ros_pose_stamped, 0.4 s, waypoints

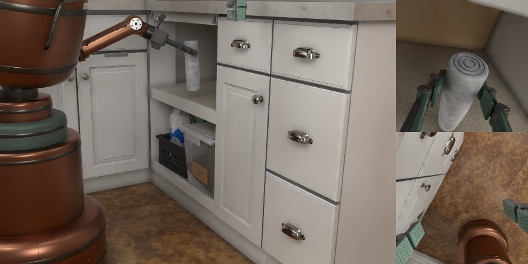R 710 24 721, 0 0 -100, 0 -100 0, 138. L 404 636 566, 82 41 -41, 45 -89 1, 58. Camera 956 -1306 772, -25 93 -27, 97 26 1
right_pose: {position: {x: 0.7104, y: 0.0241, z: 0.7207}, orientation: {x: 1.000, y: 0.001, z: 0.000, w: 0.001}}
right_gripper: {position: 0.1380}
left_pose: {position: {x: 0.4039, y: 0.6358, z: 0.5664}, orientation: {x: -0.816, y: -0.198, z: -0.529, w: 0.122}}
left_gripper: {position: 0.0578}

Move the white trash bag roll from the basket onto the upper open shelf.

right_pose: {position: {x: 0.7105, y: 0.0237, z: 0.7207}, orientation: {x: 1.000, y: 0.000, z: 0.000, w: 0.000}}
left_pose: {position: {x: 0.4689, y: 0.6493, z: 0.5460}, orientation: {x: -0.813, y: -0.239, z: -0.509, w: 0.150}}
left_gripper: {position: 0.0476}
